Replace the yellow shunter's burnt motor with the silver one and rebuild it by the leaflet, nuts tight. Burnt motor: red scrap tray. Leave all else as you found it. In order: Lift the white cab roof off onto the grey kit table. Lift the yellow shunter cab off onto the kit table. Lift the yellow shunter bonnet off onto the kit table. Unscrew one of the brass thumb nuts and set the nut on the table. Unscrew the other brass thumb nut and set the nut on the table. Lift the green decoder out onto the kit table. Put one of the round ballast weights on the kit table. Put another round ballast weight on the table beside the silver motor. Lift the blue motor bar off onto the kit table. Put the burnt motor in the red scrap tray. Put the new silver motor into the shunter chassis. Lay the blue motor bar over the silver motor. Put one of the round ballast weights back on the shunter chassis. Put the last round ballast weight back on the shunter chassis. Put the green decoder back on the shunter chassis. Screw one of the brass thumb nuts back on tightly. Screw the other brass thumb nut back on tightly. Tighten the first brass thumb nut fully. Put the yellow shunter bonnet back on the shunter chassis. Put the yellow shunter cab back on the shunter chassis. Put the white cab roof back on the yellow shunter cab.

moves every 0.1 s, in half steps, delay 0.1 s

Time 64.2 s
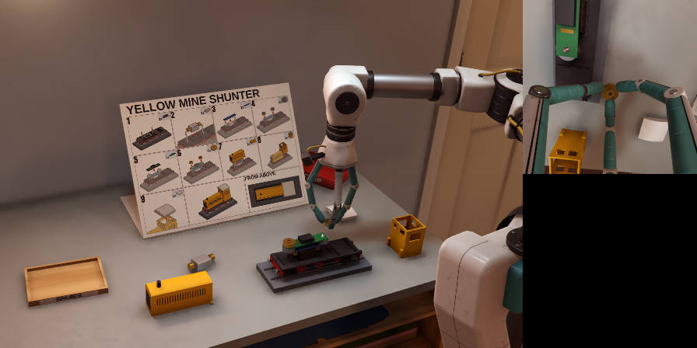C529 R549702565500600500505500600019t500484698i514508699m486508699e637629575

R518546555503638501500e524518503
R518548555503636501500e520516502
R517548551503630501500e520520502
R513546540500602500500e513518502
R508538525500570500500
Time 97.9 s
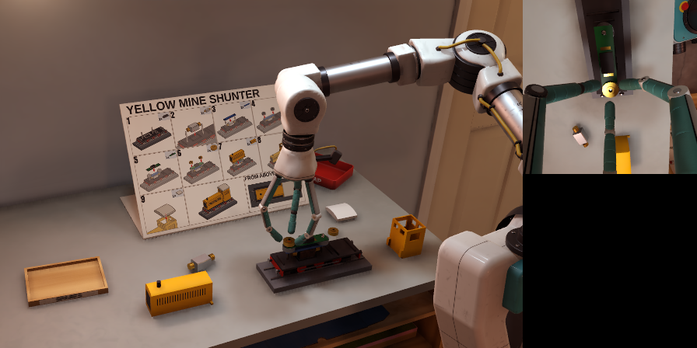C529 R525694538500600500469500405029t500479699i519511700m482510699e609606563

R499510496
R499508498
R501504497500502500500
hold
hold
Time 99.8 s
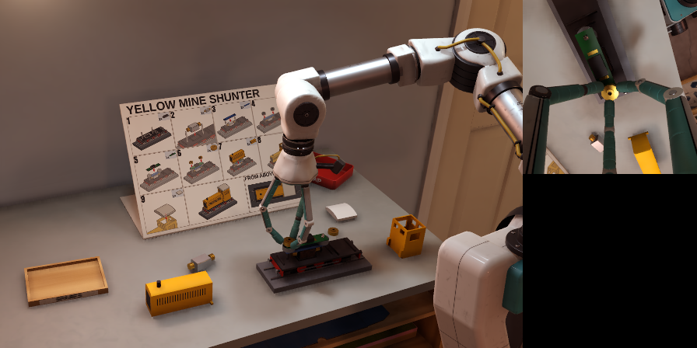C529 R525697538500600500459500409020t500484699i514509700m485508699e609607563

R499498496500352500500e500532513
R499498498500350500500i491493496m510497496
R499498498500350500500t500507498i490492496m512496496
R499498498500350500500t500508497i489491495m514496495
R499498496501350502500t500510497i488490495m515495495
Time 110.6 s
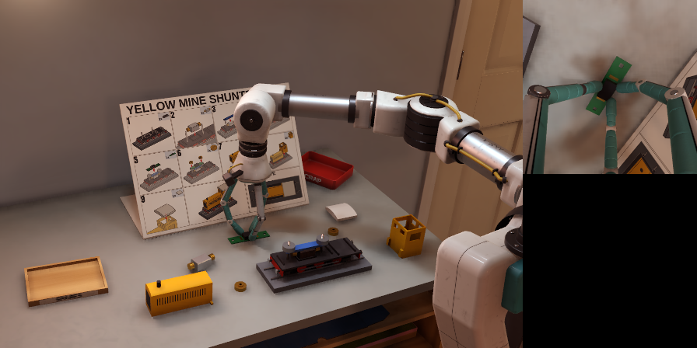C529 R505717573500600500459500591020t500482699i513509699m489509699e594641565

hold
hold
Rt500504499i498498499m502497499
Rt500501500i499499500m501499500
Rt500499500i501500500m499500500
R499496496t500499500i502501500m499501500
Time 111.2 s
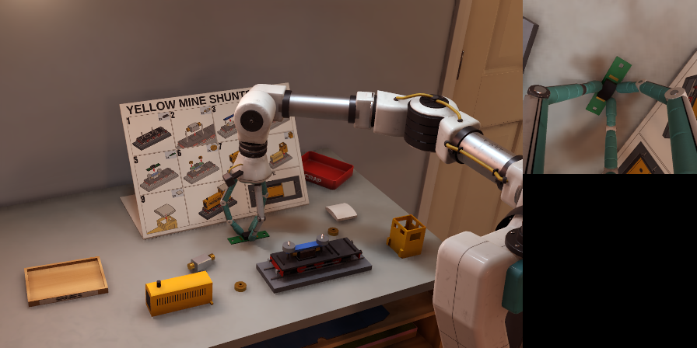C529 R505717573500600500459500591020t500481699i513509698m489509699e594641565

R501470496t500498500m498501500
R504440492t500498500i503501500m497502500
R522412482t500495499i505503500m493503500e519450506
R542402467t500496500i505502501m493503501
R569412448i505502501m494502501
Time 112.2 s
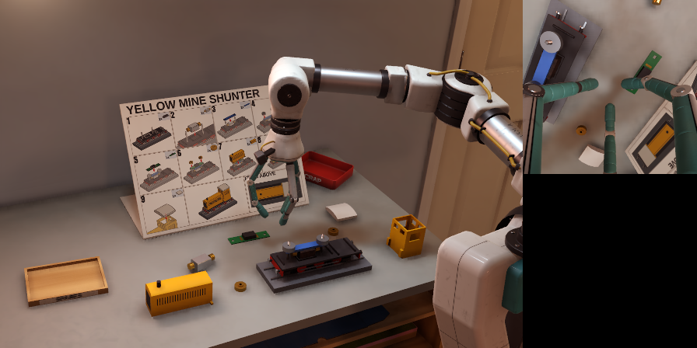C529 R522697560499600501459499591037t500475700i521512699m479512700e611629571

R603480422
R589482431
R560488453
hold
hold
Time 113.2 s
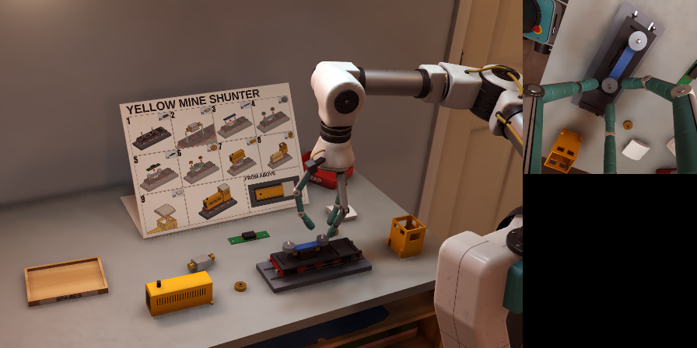C529 R543693545500600500459500591037t500475700i522512699m479513700e627627574

R499540496499500498500
R499536496
R499522496
hold
R501502497
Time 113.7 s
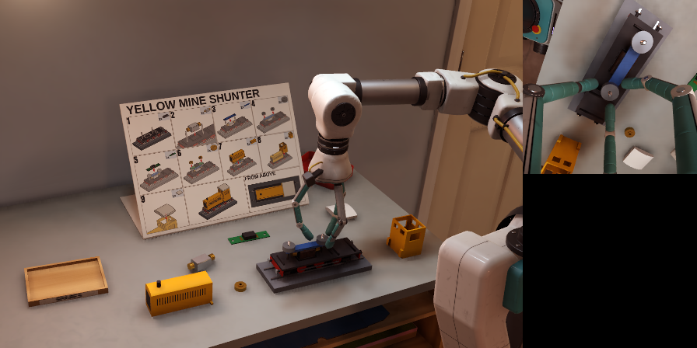C529 R543699545501600500459501591037t500475700i522512699m479513700e626629574

R501500497
hold
hold
Rt500505500i496498500m504497500
hold
Rt500505500i496498500m504497500
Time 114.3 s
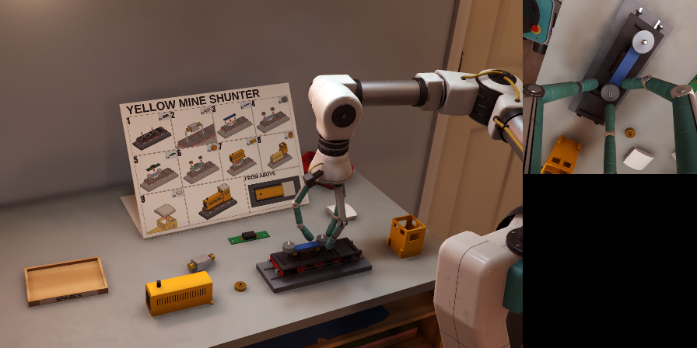C529 R543700545501600500459501591035t500476700i521512699m479512700e627629574

Rt500505500i496498500m504498500
Rt500505500i496498500m504498500
Rt500505500i496498500m504498500
Rt500503499i497498499m503498499
Rt500505498i493496497m508495497
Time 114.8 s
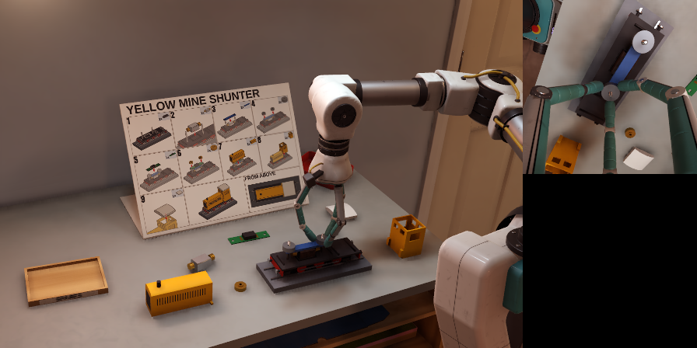C529 R543700545501600500459501591023t500483700i516510700m484509700e627629574

hold
Rm507496497
hold
Rm507497498
hold
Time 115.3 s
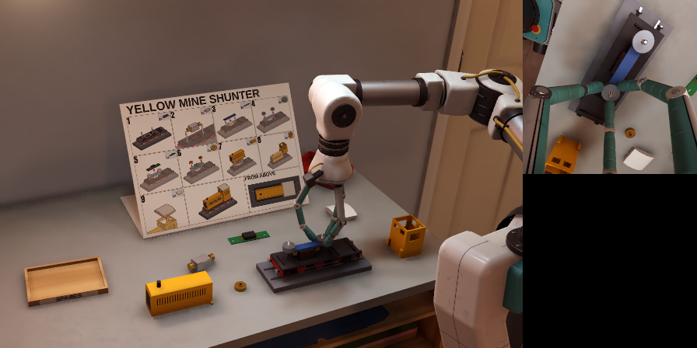C529 R543700545501600500459501591022t500484699i516509699m485508699e627629574

hold
R499476496
R499452496
R496428499
R490424501
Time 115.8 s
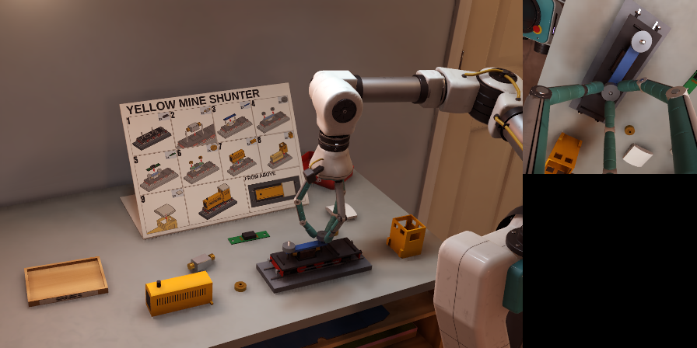C529 R543696545501600500459501591022t500484699i516509699m485509699e627628574

R475450508
R459488518
R438534529
R422568538
R409590544e430544491
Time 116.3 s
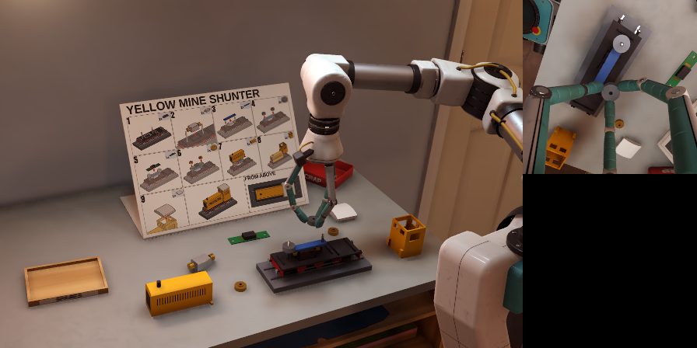C529 R536691549501600499459501591022t500484699i516509699m485509699e622625573

R404598546
R406600546
R414596541
R436582529
R459562518
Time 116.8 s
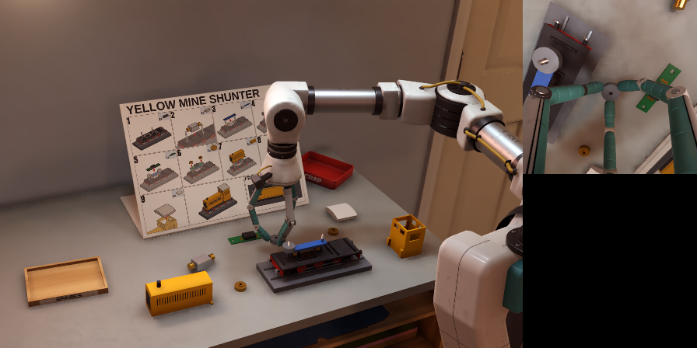C529 R518711558502600499459502591022t500484699i516509699m485509699e607635570

R480536509m508498498
hold
hold
hold
hold
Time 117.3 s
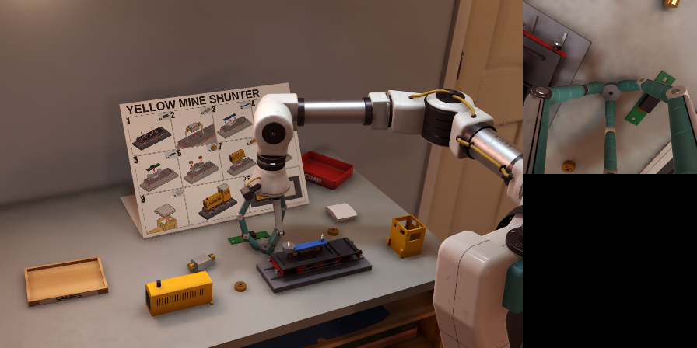C529 R515717560501600500459501591022t500484699i516509699m485509699e603639569

Rt500502499i496498499m503498499
Rt500501500i499500500m500500501
Rt500499500i501501500m499501500
R499494498t500498500i502501500m498501500
R501472496t500498500i502501500m498502500
R500442494t500497500i502501500m497502500
R504406486t500494500i504502500m495503500
R509388476i502501500m496502500
R519388454i502501500m497501500
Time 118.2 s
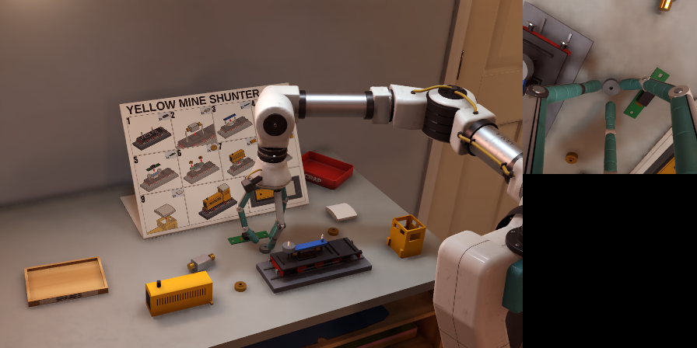C529 R515711559501600500459500591031t500479699i520511699m481512700e603636569

R531404433
R540428409
R545454399e524468503
R543478406
R535494426
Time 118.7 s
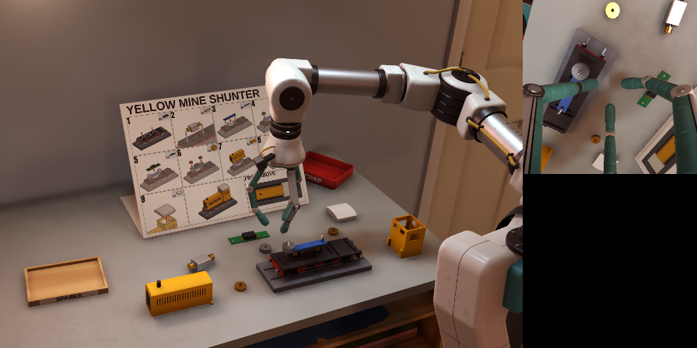C529 R521693547500600500459500591037t500475699i522512699m478513700e606627569

R522502453
hold
hold
hold
hold
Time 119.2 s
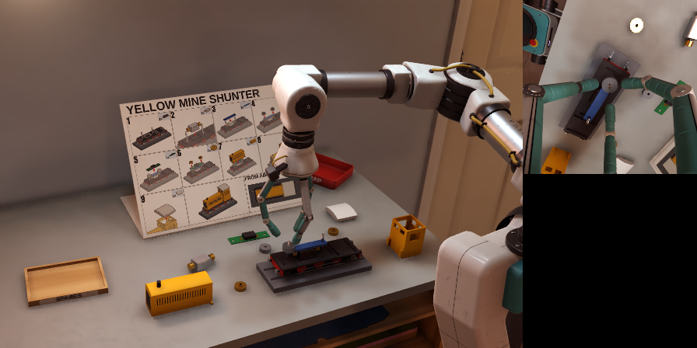C529 R525693537500600500459500591037t500475699i522512699m478513700e608625569

hold
R499518496
R499534496
R499544498
R499540498
hold
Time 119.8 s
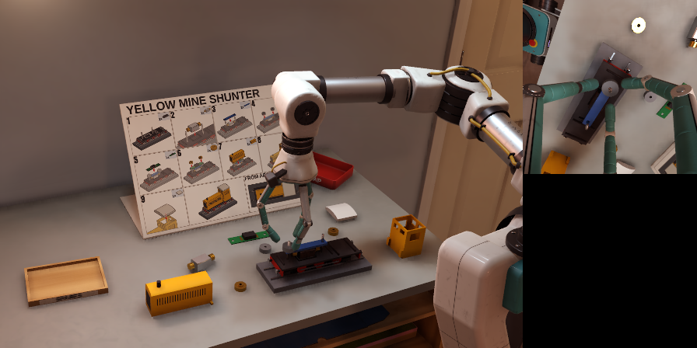C529 R525697537501600500459501591037t500475699i522512699m478513700e608627569

hold
R499504496
hold
hold
hold
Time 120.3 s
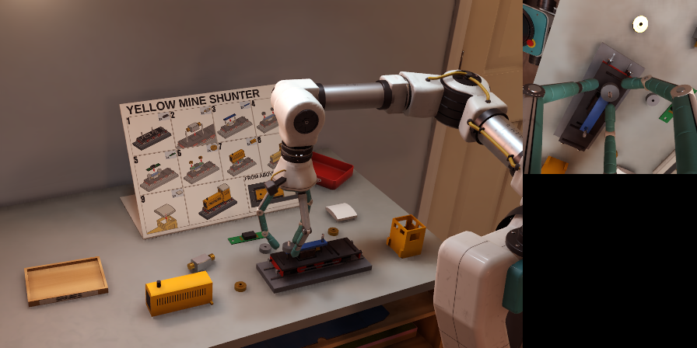C529 R525700537501600500459501591037t500475699i522512699m478513700e608629570

Rt500505500i496498500m504497500
hold
Rt500505500i496498500m504497500
Rt500505500i496498500m500499500
Rt500505500i496498500
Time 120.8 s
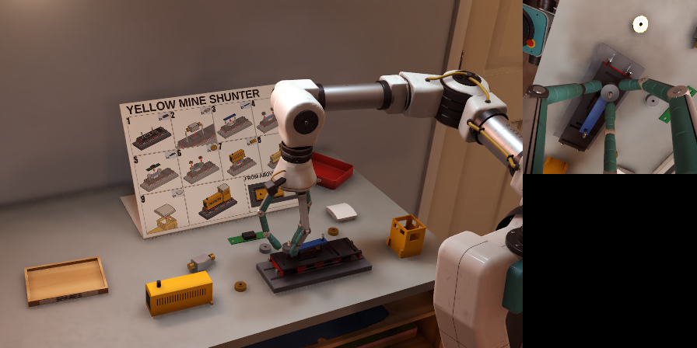C529 R525700537501600500459500591028t500481699i518510699m482511700e608629570

Rt500505500i496498500
Rt500501499i499499499m503498499
Rt500505498i494496497m509494497
Ri493496497
Rm506494498
Rt500506498m504494498
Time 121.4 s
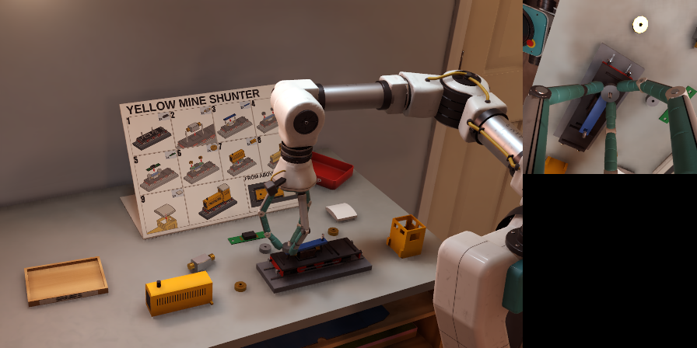C529 R525700537501600500459500591023t500483699i515509699m484511699e607629570

hold
hold
R501474497
R499452498
R497428499t500505499m503493499
R492426502t500504499i497495499m503497499
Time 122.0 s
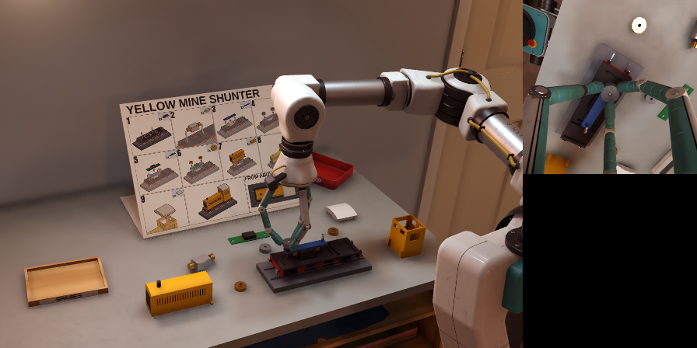C529 R525697537501600500459501591022t500484699i514510699m484509699e608628569

R478450509i498496499
R461488517m505498499
R438532529m504498499
R419566537
R407588543
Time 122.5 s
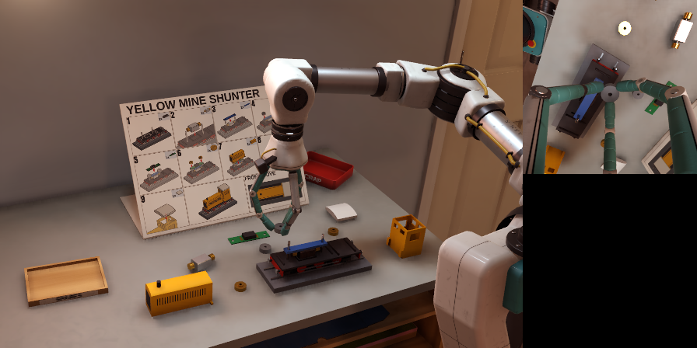C529 R519692541501600499459501591022t500484699i515508699m483510699e604625567

R403598544
R405598544
R414596541t500505499i496497499m505496498
R436580529i495496499
R460562519
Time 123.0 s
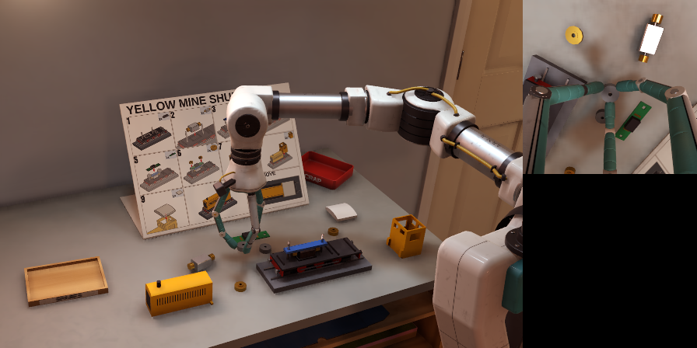C529 R500711550502600499459502591022t500484699i515508699m483510699e589636562

R480536509
Ri497497499m504497499
Rt500504499m503497499
hold
R499500498501502502500
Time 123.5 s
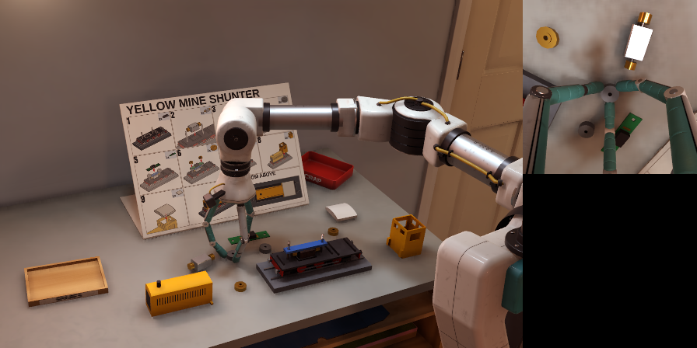C529 R497717552501600500459501591022t500484699i515508699m483509699e585640559

hold
hold
Ri497498499
Rt500502499i499499499m502499499
R499500496500498500500t500501500i500500501m500500501
Rt500499500i501500500m499501500
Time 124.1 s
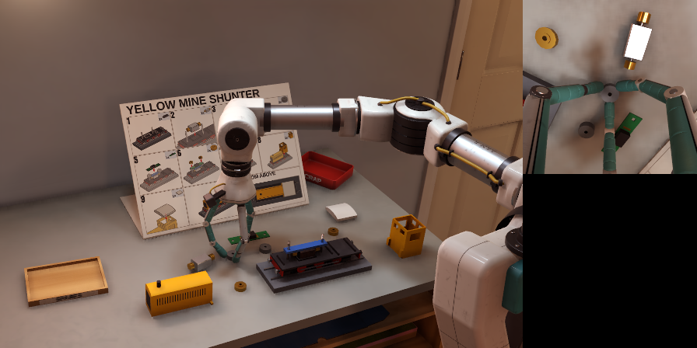C529 R497717552500600500459500591022t500483699i515508699m483509699e586640560

Rt500498500i502501500m498501500
R501484497t500498500m498501500
R503452497500502500500t500497500i503502500m497502500
R513418496500506500500t500493500i506504500m495503500
R531392492500512500500i505503500m497502500
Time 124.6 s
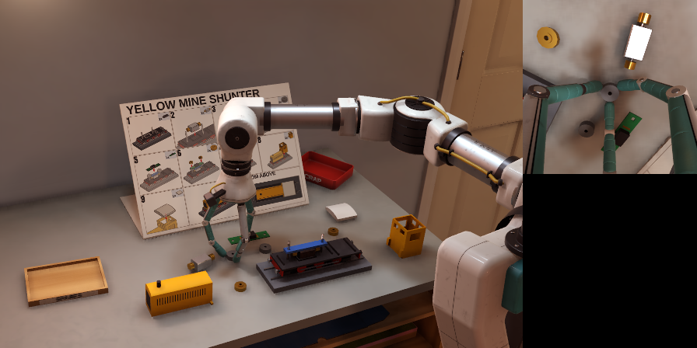C529 R497716552500600500459500591027t500481699i517509699m481510699e586640560

R559392487502520499500m499501500e552438523
R590404485502530499500e579440535
R613428480499536498500
R630452478499542498500
R638472478497544499500
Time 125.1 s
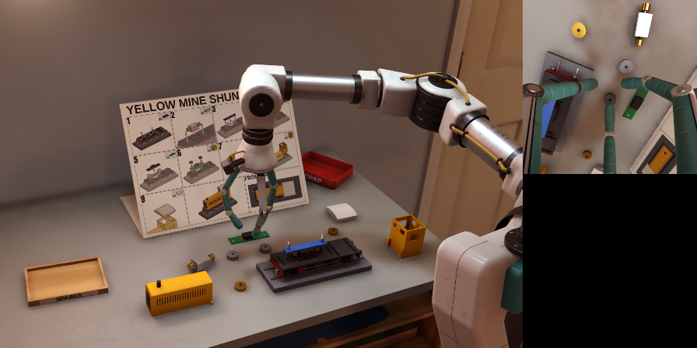C529 R508697550499600501472499596037t500475699i522512699m478512699e597628565

R640484477499546498500
R635490477499544498500
R623494477499542498500
R593494482499532498500
R557496488
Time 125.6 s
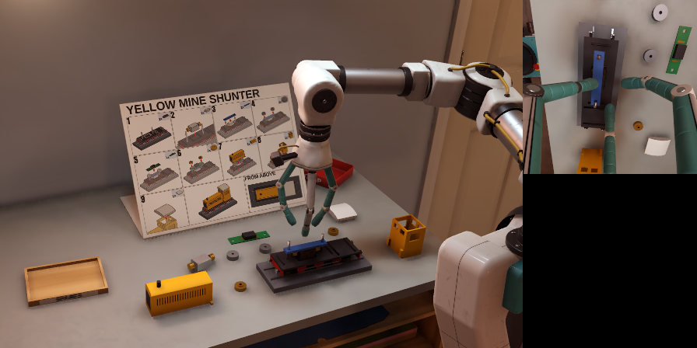C529 R535693546499600501502499600037t500475699i522512699m478512699e620625573

hold
hold
R499498496499502498500
hold
hold
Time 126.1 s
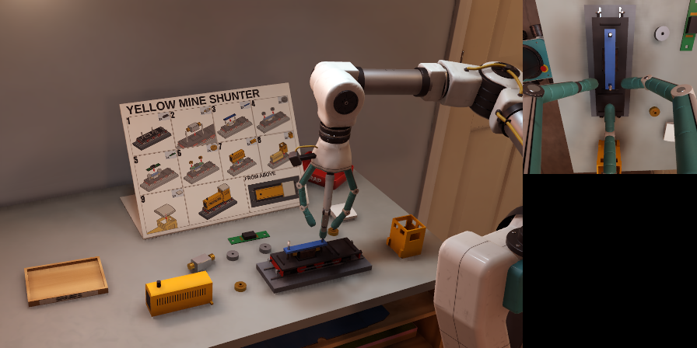C529 R543693545500600500510500599037t500475699i522512699m478512699e626625573

R499522498t500502500i498499500m502499500
R501544497i497499500m503499500
R501558497t500505499i493497499m507496499e506528506
R499550498t500500501i500501500m499500500e508522506
R499532498t500504499i496497499m504497499
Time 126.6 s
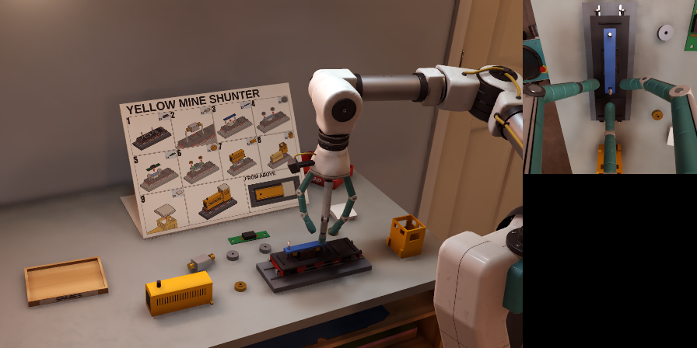C529 R543698545500600500511500599031t500477699i519511699m481511699e626628574

Rt500500501i501501501m498501501
Rt500503499i496498499m504498499
Rt500499501i502501501m498501501
hold
hold
Rt500505500i496498500m504498500
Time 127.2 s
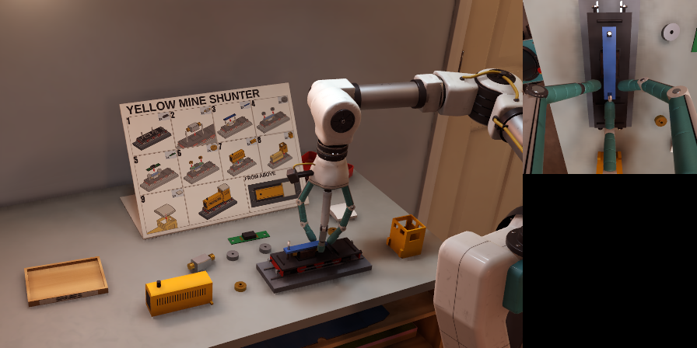C529 R543702545500600500511500599029t500479700i518510699m482510699e626629574

Rt500506500
Rt500506500
Rt500506500i496498500m504498500
Rt500506499i496498500m504498500
Rt500501499i500499500m500500501
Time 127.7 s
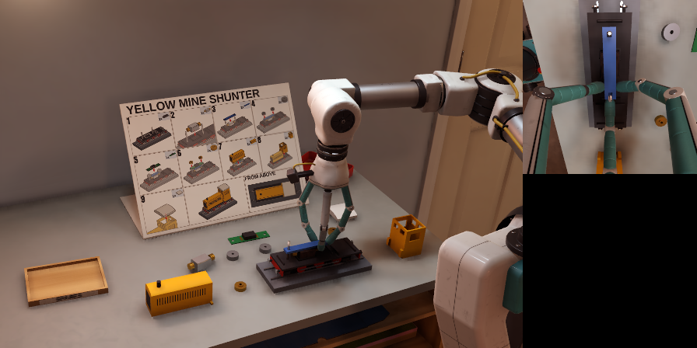C529 R543702545500600500511500599018t500486700i514508700m486508700e626629574

Rt500505498i495496498m505497498
Rt500506498i494495497m506496497
hold
Ri494496498m505497498
hold
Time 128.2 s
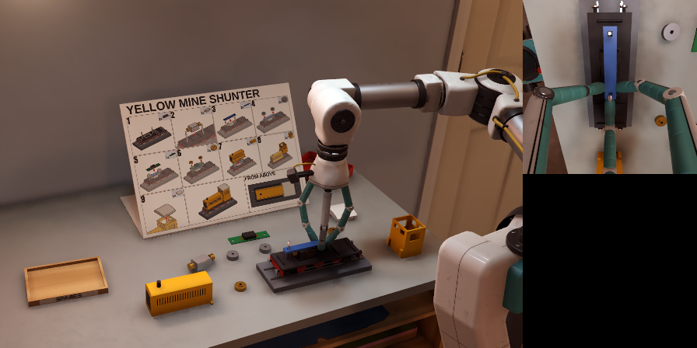C529 R543702545500600500511500599016t500487699i513508699m488507699e626629574

hold
R499480498
R499460498
R499442498
R497442499
R483460506
R463482516
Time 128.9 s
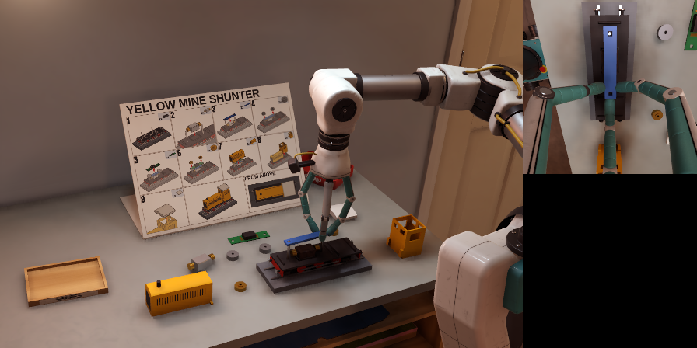C529 R543696545500600500511500599016t500487699i513508699m488507699e626626574

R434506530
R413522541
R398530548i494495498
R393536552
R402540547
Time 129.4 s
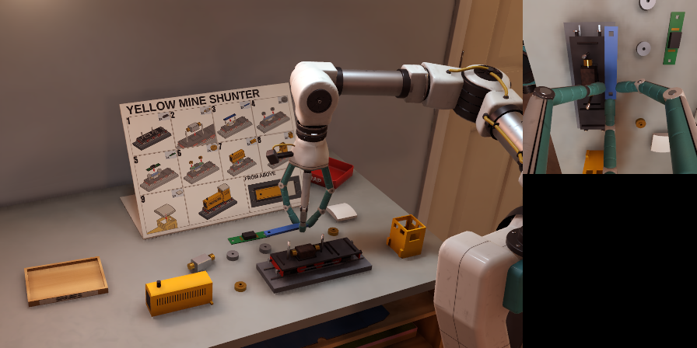C529 R531696551501600500511500599016t500487699i513508699m488507699e616627572

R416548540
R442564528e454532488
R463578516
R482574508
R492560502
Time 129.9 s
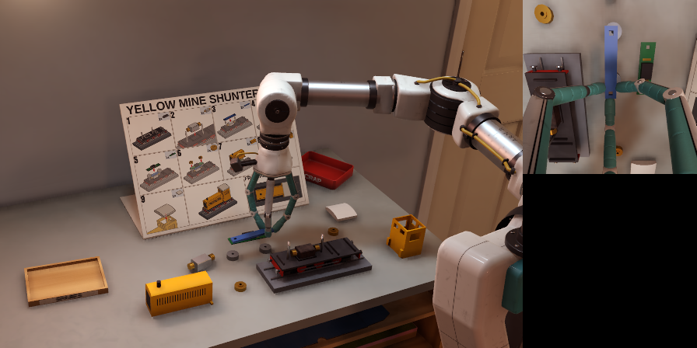C529 R515707559501600500511500599013t500487699i512508699m490506698e603633568

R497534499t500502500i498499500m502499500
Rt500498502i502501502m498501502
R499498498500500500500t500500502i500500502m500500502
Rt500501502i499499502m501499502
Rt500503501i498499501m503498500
